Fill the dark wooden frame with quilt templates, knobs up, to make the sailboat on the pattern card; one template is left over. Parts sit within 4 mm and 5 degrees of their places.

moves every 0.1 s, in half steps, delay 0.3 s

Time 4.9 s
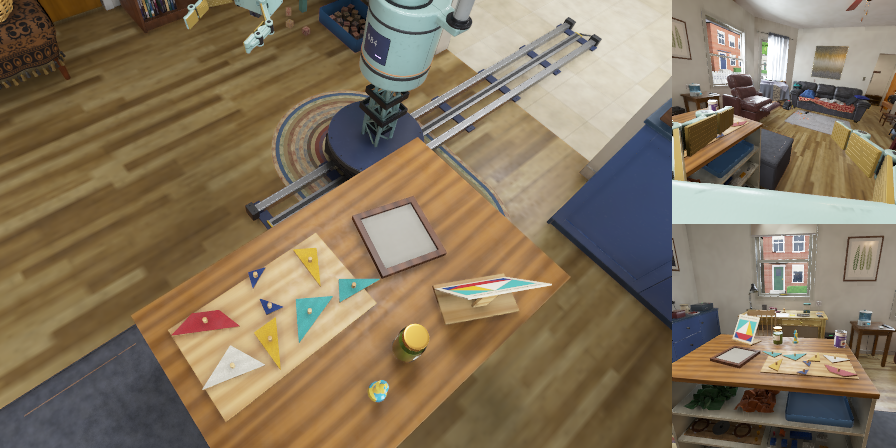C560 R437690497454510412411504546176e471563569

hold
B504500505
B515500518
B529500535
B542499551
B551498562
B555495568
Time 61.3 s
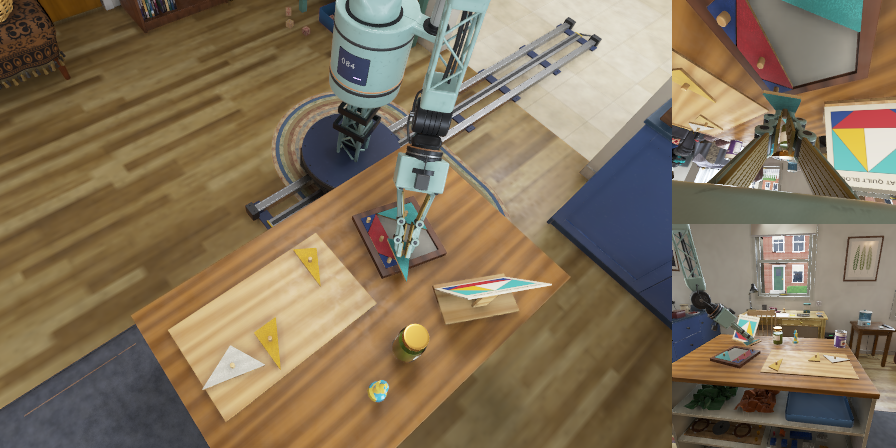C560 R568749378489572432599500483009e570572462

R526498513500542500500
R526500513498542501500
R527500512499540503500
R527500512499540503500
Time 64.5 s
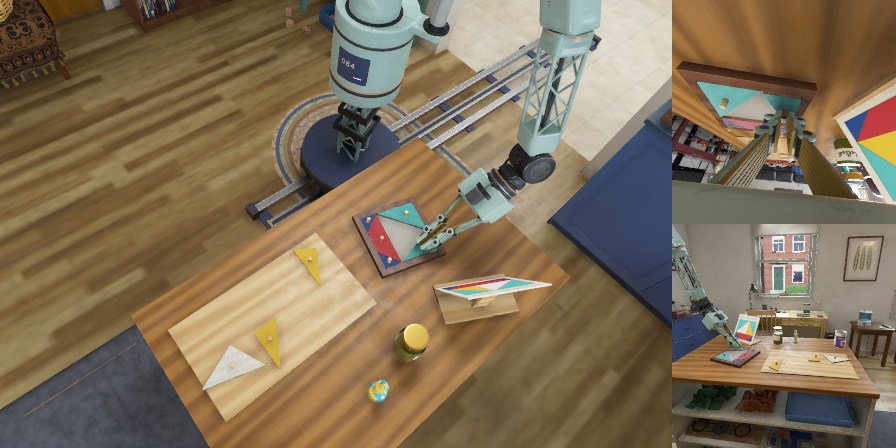C560 R588762390439572469544498410009e616594461

hold
hold
hold
R500500500500500500522
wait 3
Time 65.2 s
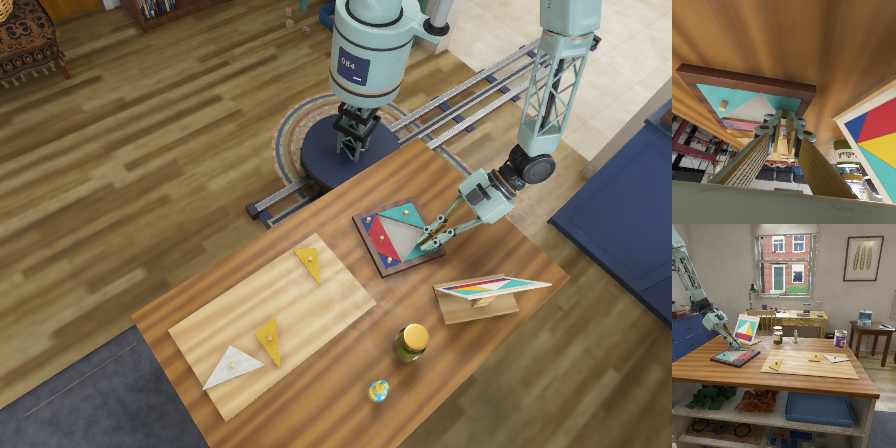C560 R588762390439572469544498410009e616594461

hold
hold
R500494500
R503484501
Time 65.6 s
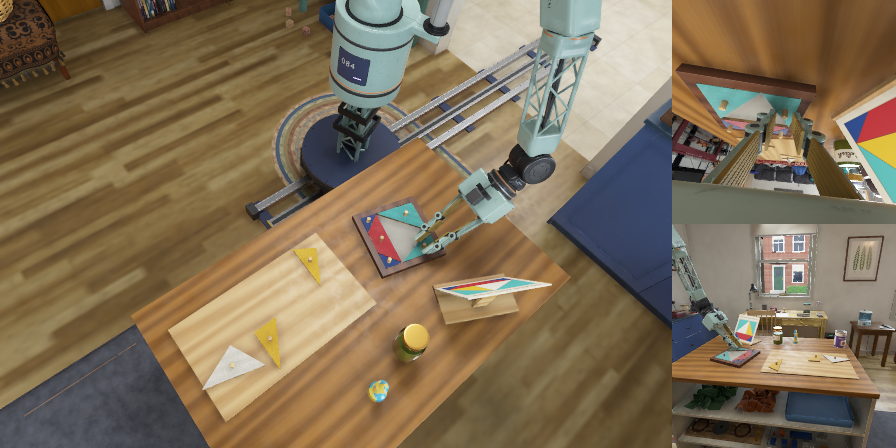C560 R588762390439572469544498410032e616594461

R501464502
R497442502
R475434500
R442444494
R412464485
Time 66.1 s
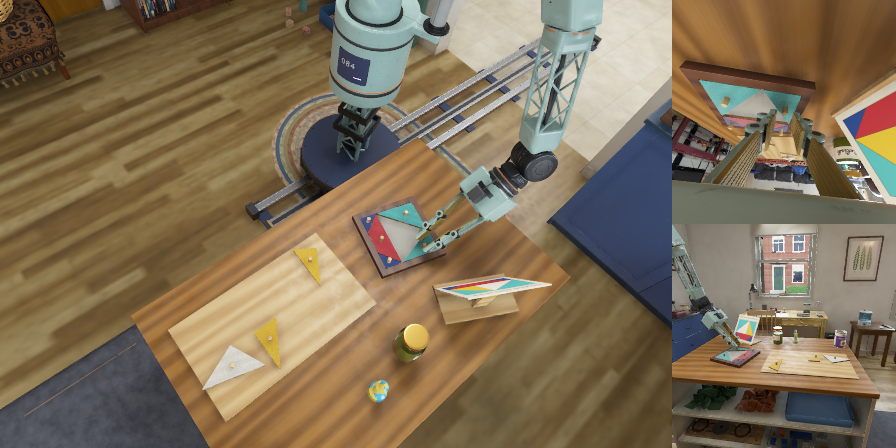C560 R588759391439572468544498410031e616591463

R398484482
R394496483501502502500
R394498483
R394498483501500502500
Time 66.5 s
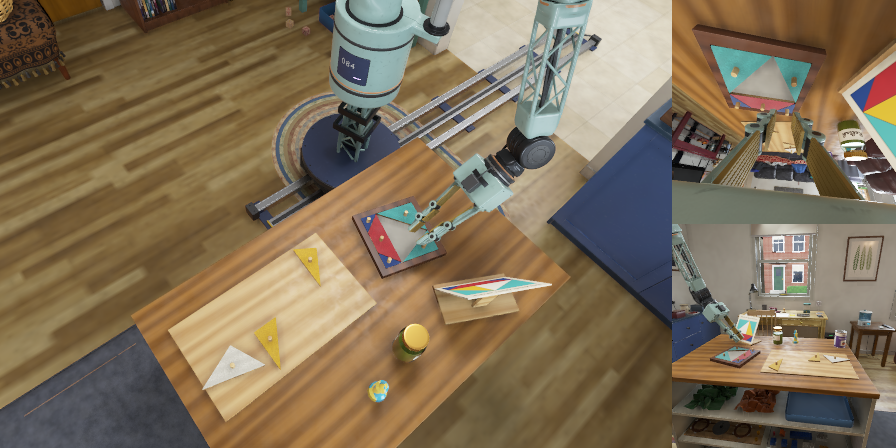C560 R577747389439573468544498410031e606581466

R393498482
R393498482
R394498483
R395498485
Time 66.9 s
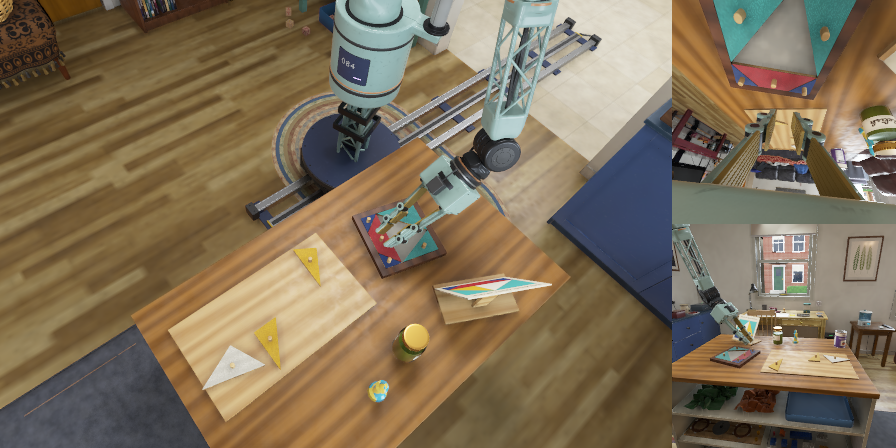C560 R555747386439573470543499410031e590579461

R396500482501500502500
R401504482
R408516483
R431524488
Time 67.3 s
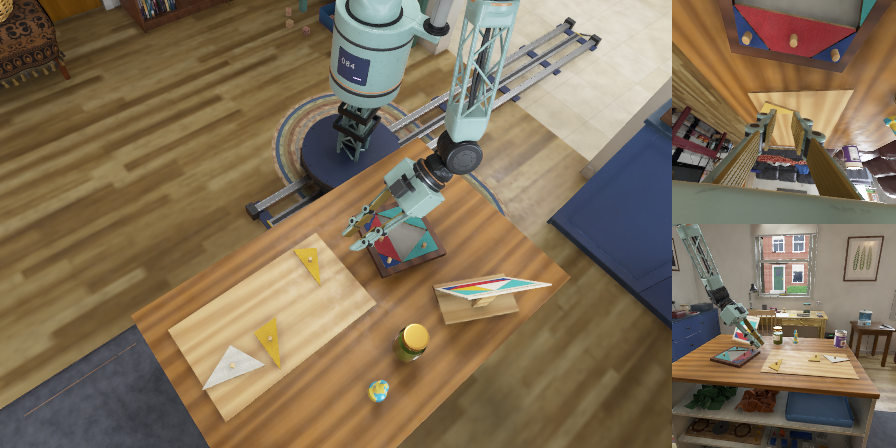C560 R532746382439573470543499410031e574578458

R457530489
R482526492
R494518497
R497510499
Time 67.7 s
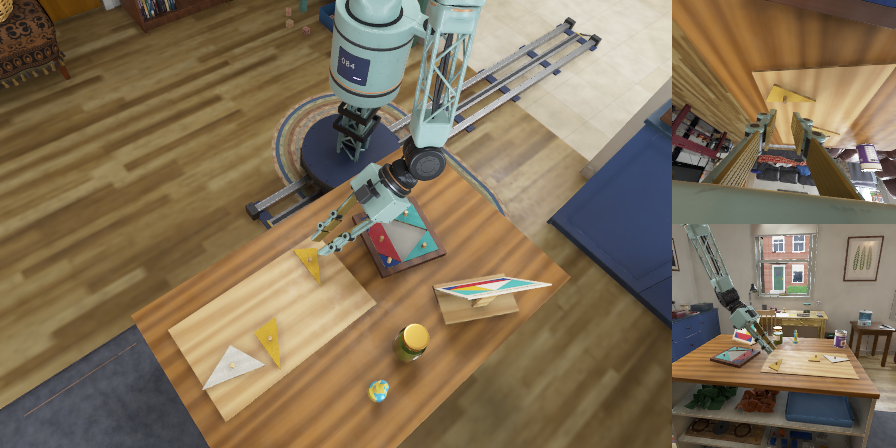C560 R513749379439574471543500410031e561580454

hold
hold
hold
R498506497
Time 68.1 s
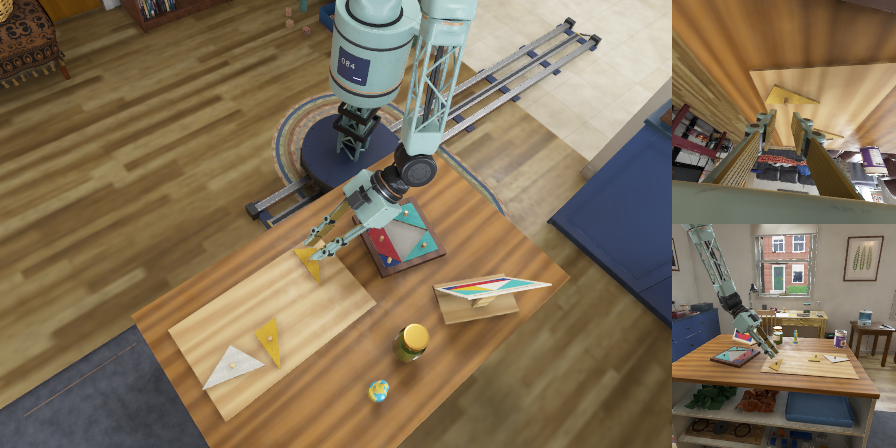C560 R510753378438573470543500410032e559584452

R494514494500498500500
R489526492
R486532492
R489534492
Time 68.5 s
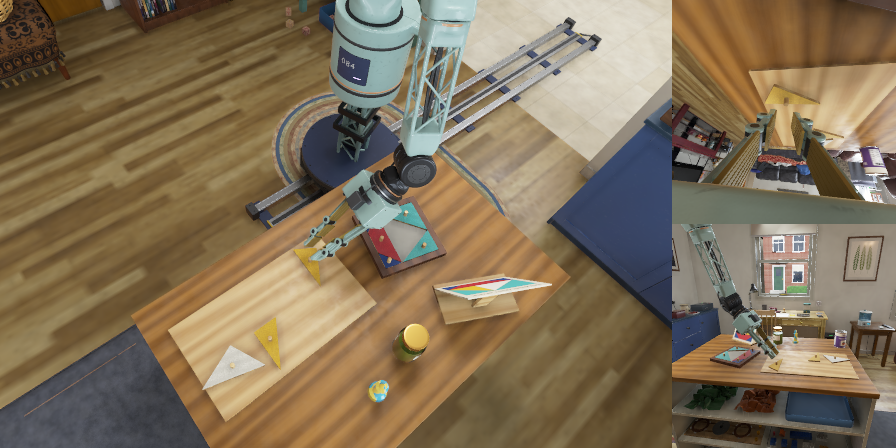C560 R510754377438573470544500410031e559585451

R494528497
R497516499
R500512500500500500477
R500508500
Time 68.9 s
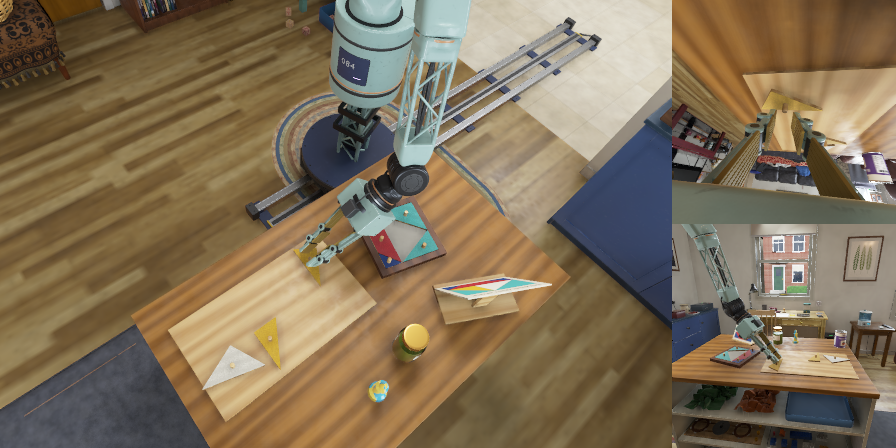C560 R508761376438573470544500410032e557590448

hold
R500502500
hold
R500500500500498500497
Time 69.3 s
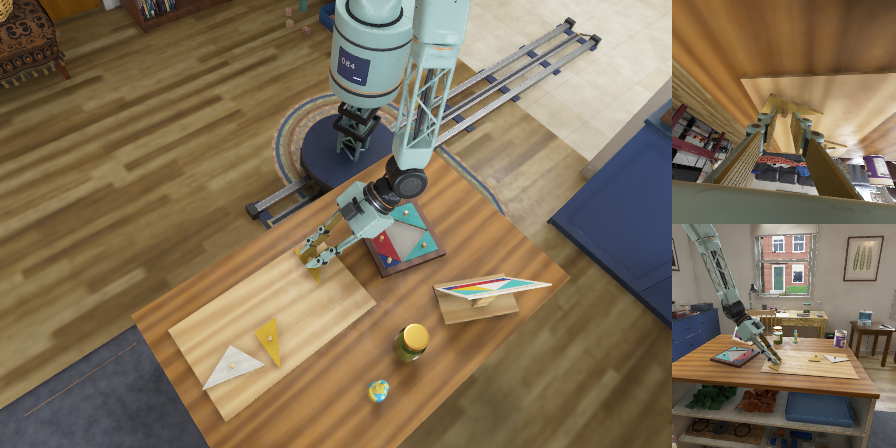C560 R507763376438573470544500410023e557592446

hold
hold
hold
R500490500
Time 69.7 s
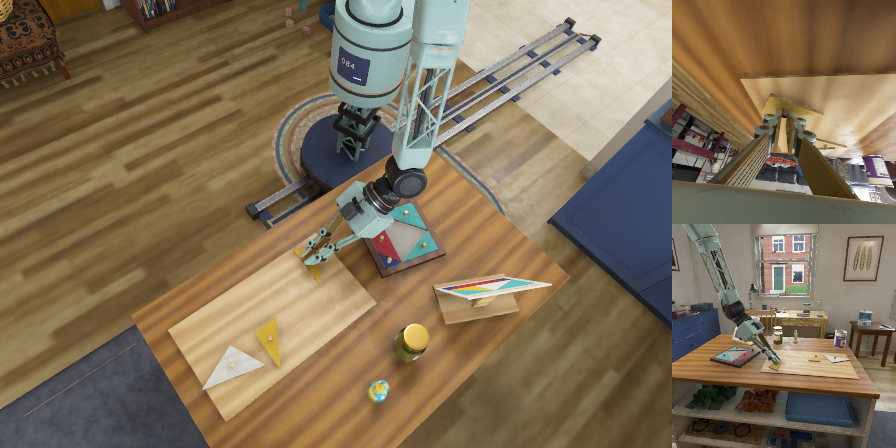C560 R507763376439573469545500411009e557592446

R500474500
R506450503500498500500
R515436503500492500500
R528440505500478500500
R539460508500468500500
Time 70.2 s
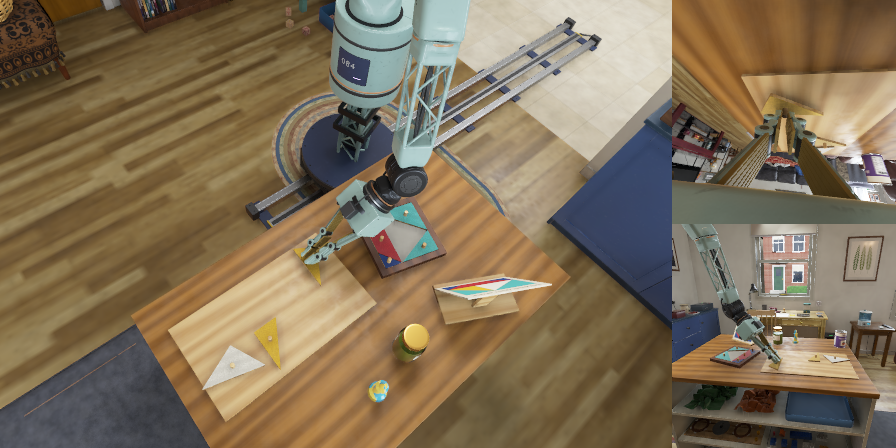C560 R507761376439573469545500411009e557590448

R545482511500464500500
R547492510500462500500
R545498511502462499500
R545500511501462497500
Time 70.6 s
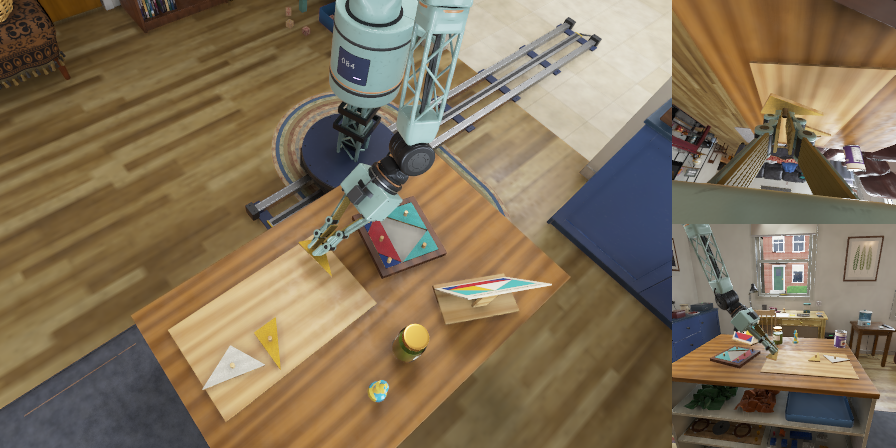C560 R513749377444573461557500418009e558579455

R547502510501460497500
R547502510501460497500
R547500510499460498500
R547500510499462498500
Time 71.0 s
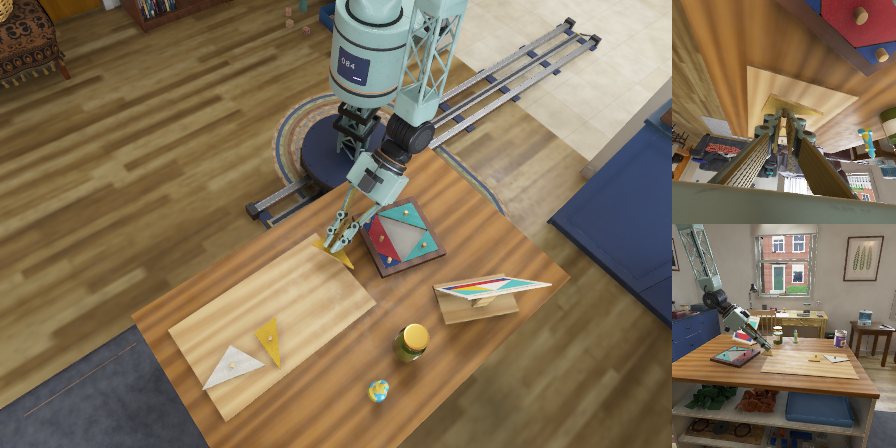C560 R523748379456572447577500437009e558574459

R547502510501462497500
R546502509501460497500
R544500510501460497500
R545502511501460497500
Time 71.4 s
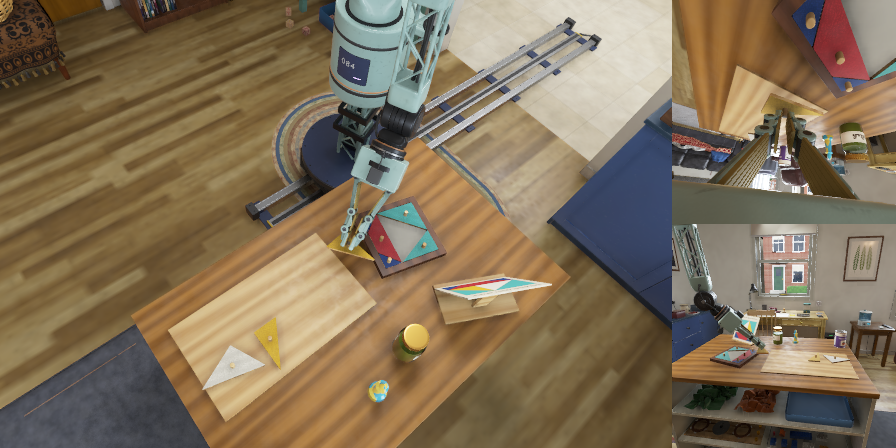C560 R533748382472572436592500461009e555572461

R547500510501460497500
R544500510501458497500
R544500510501458497500
R545500511500460496500
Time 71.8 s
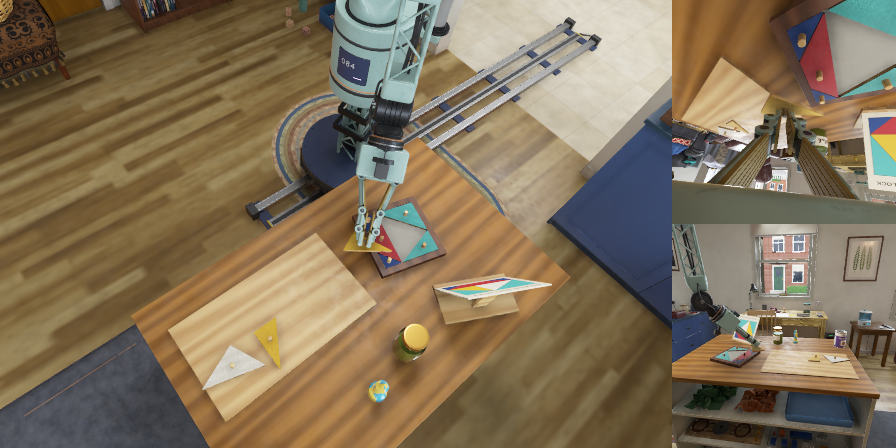C560 R543748384491573432599501487009e551570462

R544502510500460496500
R544502510499458498500
R544500510499458498500
R547500510501460497500
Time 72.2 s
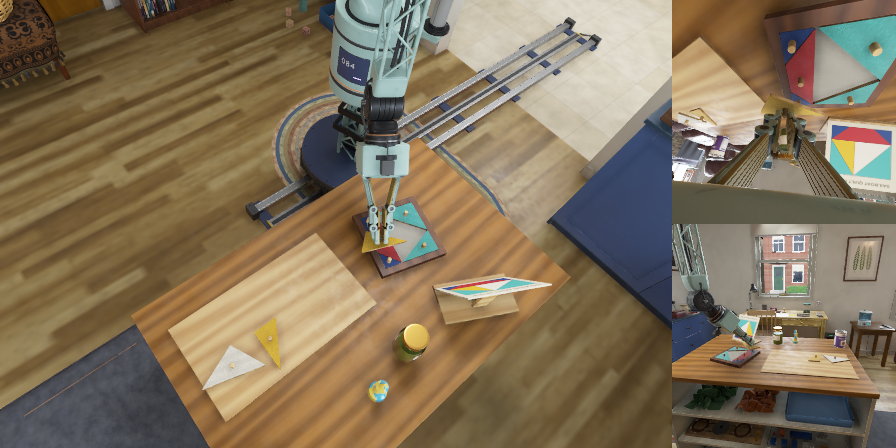C560 R553748387510573432599501515009e545570463

R545504511501460497500
R544508510501460497500
R542514509501464497500
R539518508501470497500
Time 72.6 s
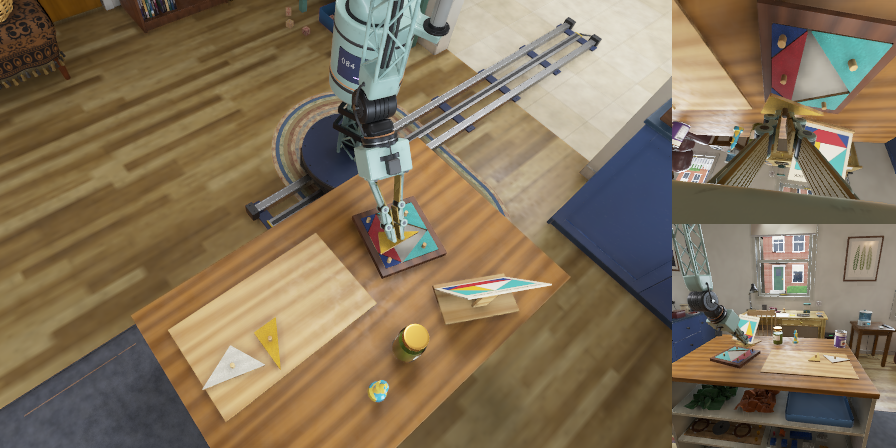C560 R563748389528573437591501542009e541570463

R528522505501480497500
R517522502
R509516500499496498500
R504510500499498498500
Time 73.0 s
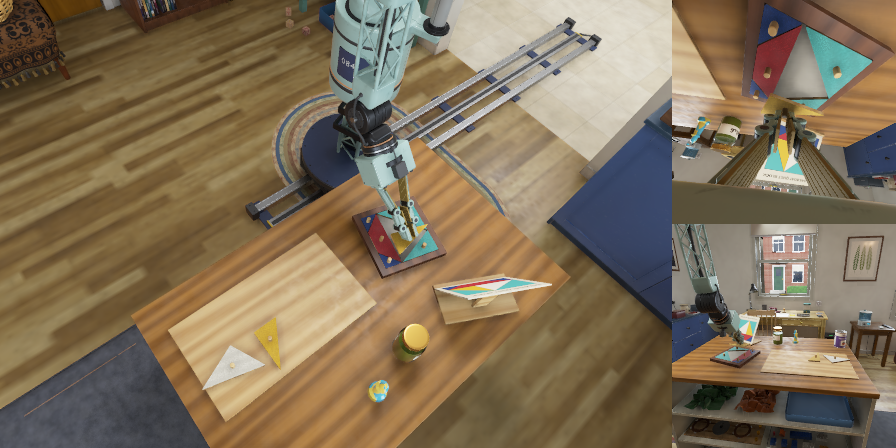C560 R572750391543573447577501563009e538573460

hold
hold
hold
R499506498
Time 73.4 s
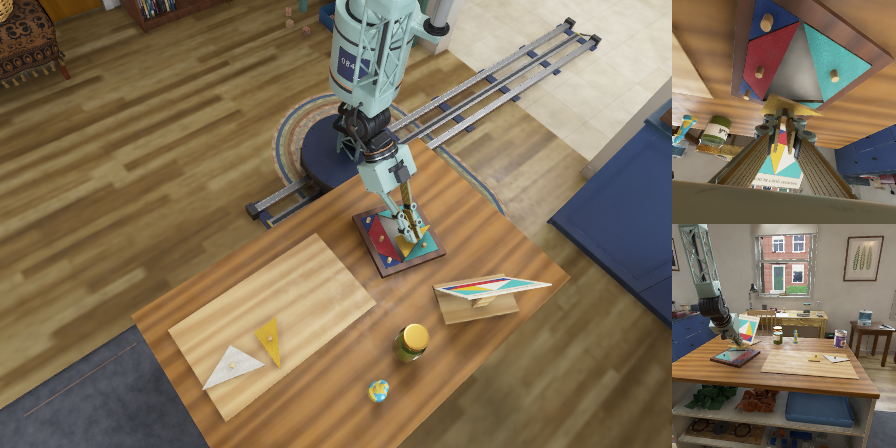C560 R575754392546573449574500567009e538576458

R497512499
R497518499500498500500
R498520501
R500518500
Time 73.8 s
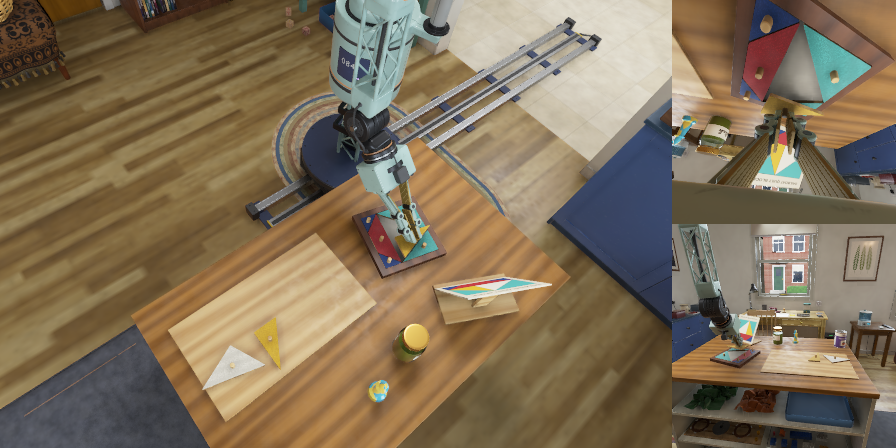C560 R575754392546573449574500567009e538577457

R500514500
R500512500
R500512500
R501510497
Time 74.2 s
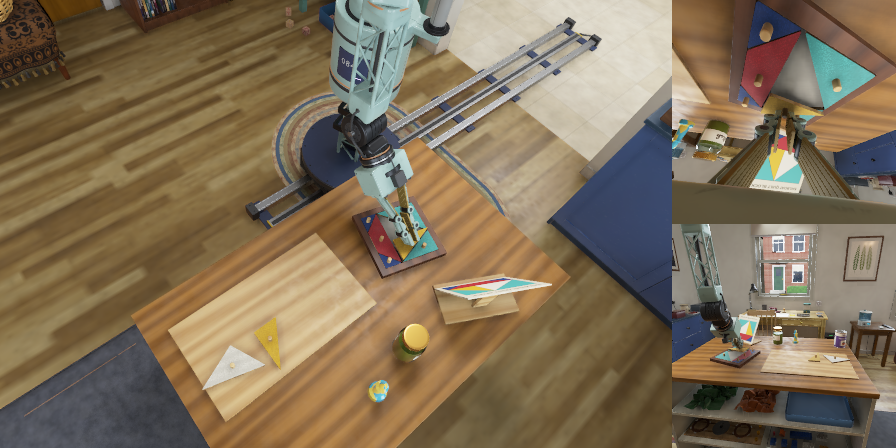C560 R574758392547573450573500568009e537581455

R500508496
hold
R499504498
hold
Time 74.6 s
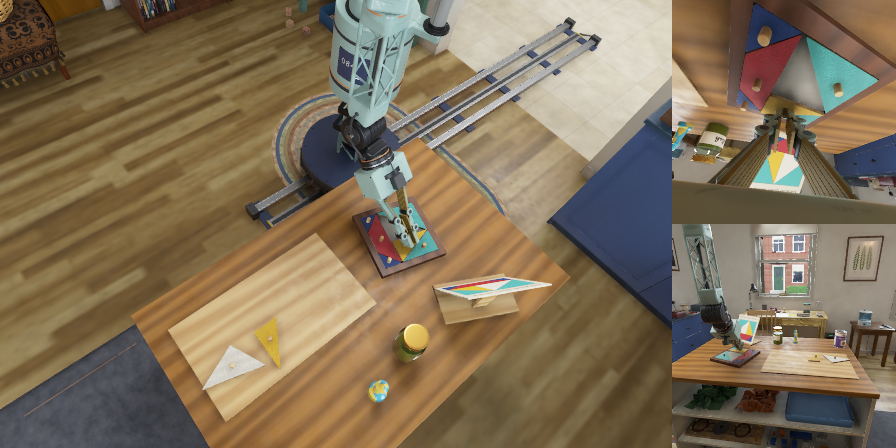C560 R574761392547572449574500568009e537583453

hold
R500500500
hold
hold
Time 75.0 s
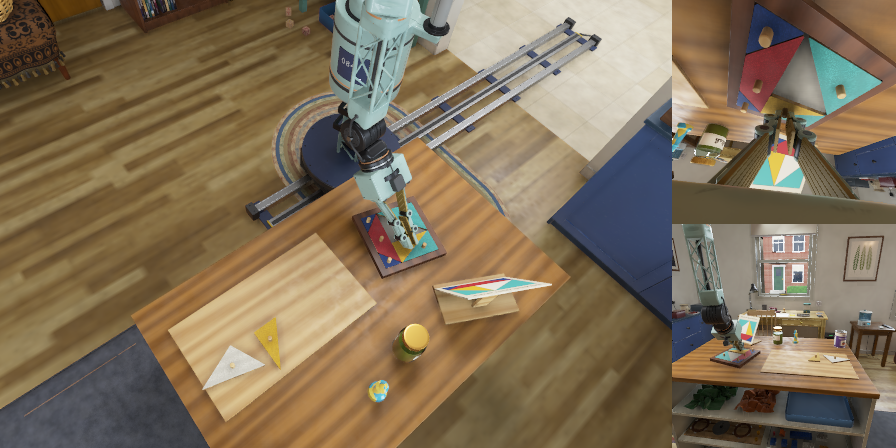C560 R574762391547573449574500568009e537584452

R500500500500500500522
hold
hold
hold
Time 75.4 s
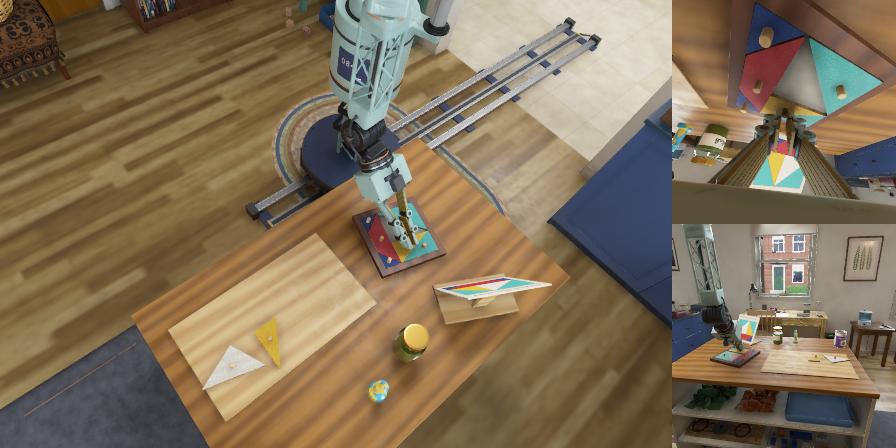C560 R574762391547573449574500568009e537584452

hold
hold
R501494502
R499484503
R492462502
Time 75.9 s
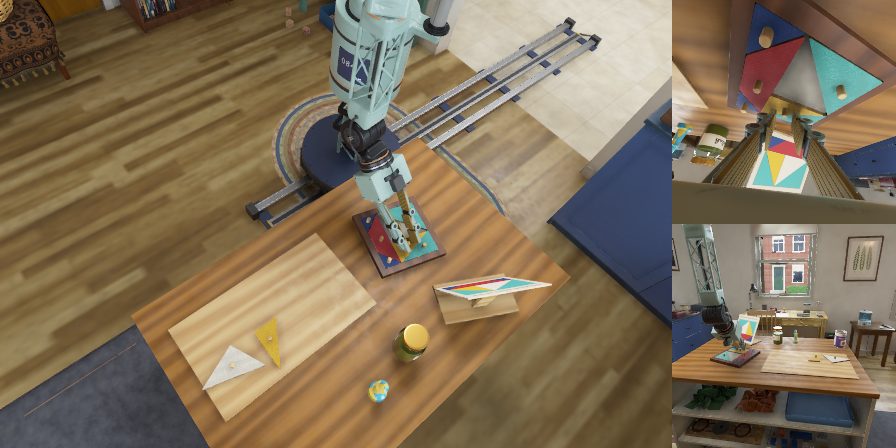C560 R574762391547573449574500568031e537584452

R483440498502504499500
R465434483502512499500
R442448462500522500500
R428468444500530500500
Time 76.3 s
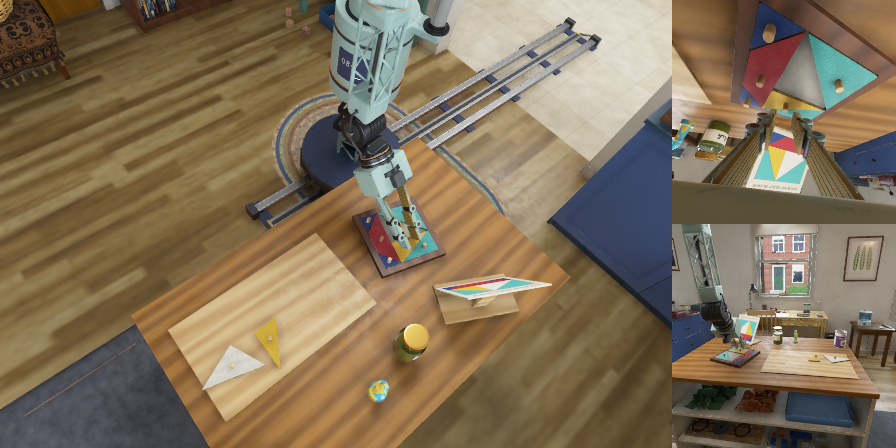C560 R573756391546573449574500567032e536580455

R425486439500536500500
R426496438498540501500
R425502436497542502500
R426500438497542502500
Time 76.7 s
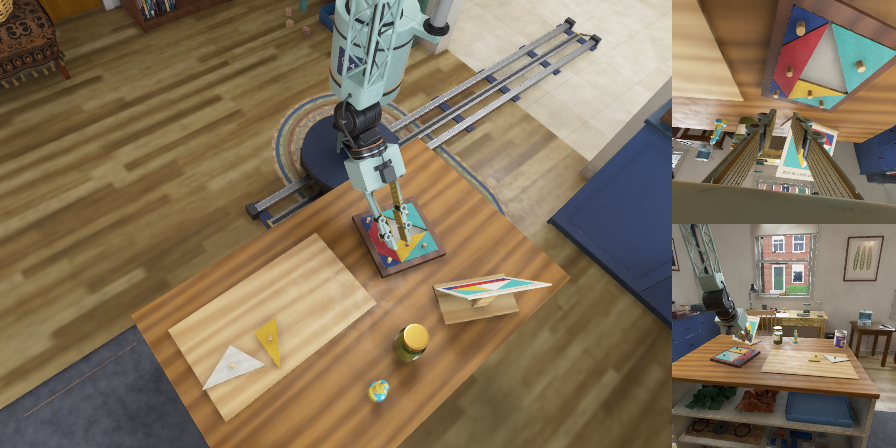C560 R561746383538573443584499554031e533571462

R426500438497542504500
R425500436497542504500
R426502438497542504500
R426502438497542504500
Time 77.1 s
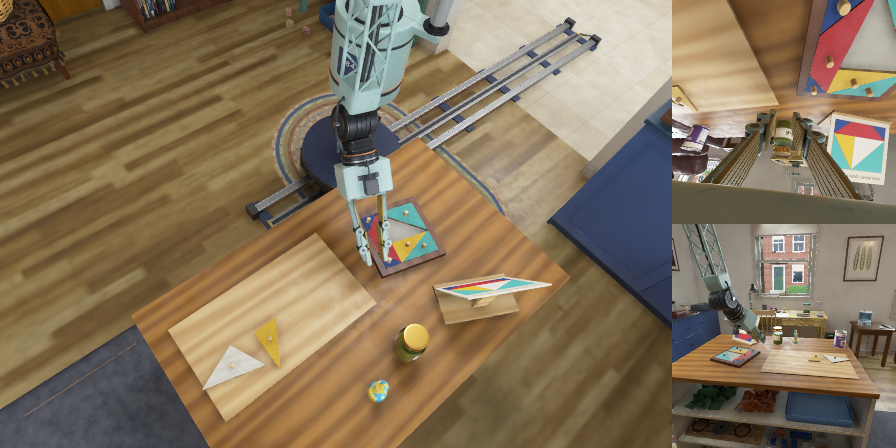C560 R545746370521572434596498528031e532573461

R429502439497542504500
R429500439497542504500
R430500441498542505500
R432500444498540505500
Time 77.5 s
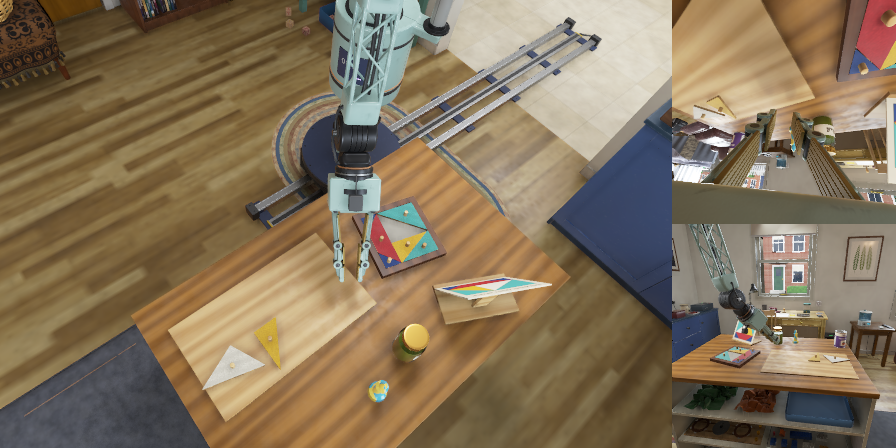C560 R529747357502572430600498501031e533575459

R437502448497538504500
R439502449497536504500
R443502452498534505500
R445502455498532505500
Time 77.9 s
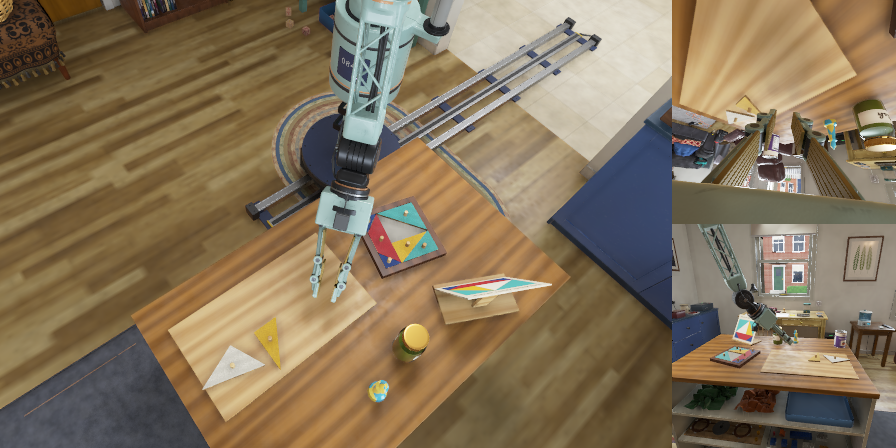C560 R515746345482572433596499474032e535580455

R446502457497530504500
R446502457497530504500
R448502456497530504500
R447502454497532504500
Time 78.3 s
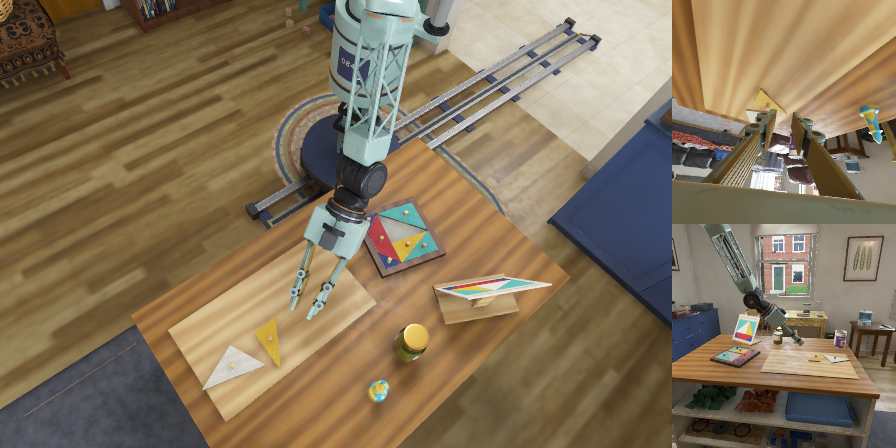C560 R503746335467571438588499452031e537586451

R442502454500532504500
R440504451500532504500
R436502447497536504500
R429502443497538504500
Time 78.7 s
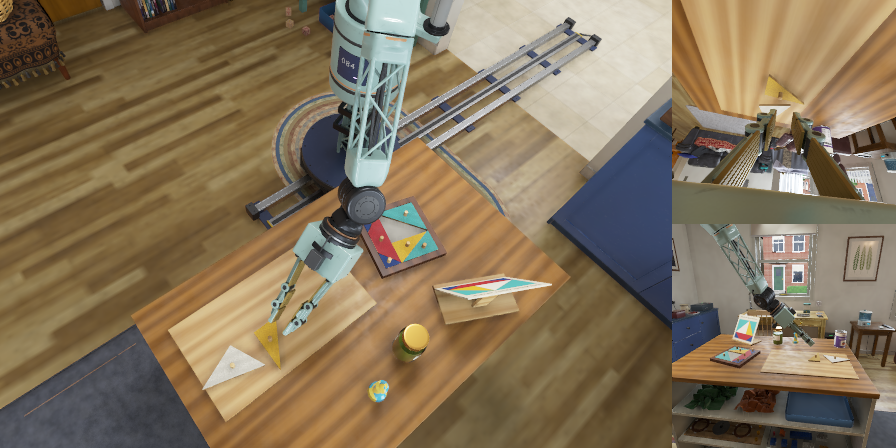C560 R491746325454571446575499434031e537594446

R428514442497534504500
R430524445497526504500
R448532460497516506500
R468532476
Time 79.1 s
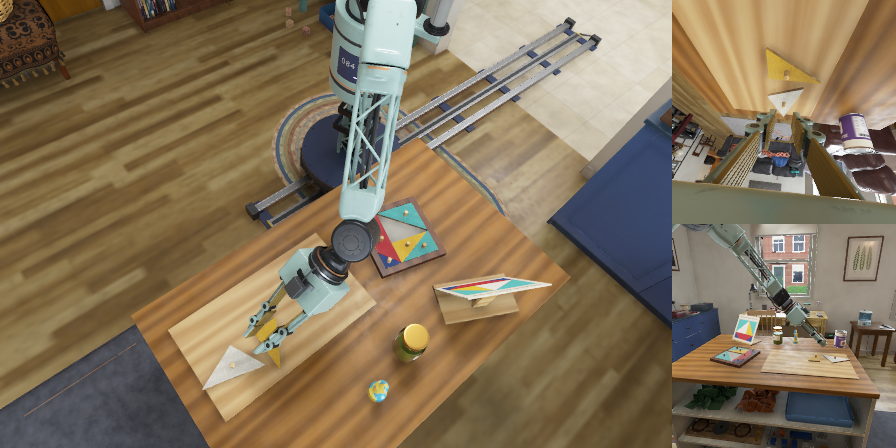C560 R477746314442571461556500417031e536608439

R485526490496502505500
R491518496
hold
hold
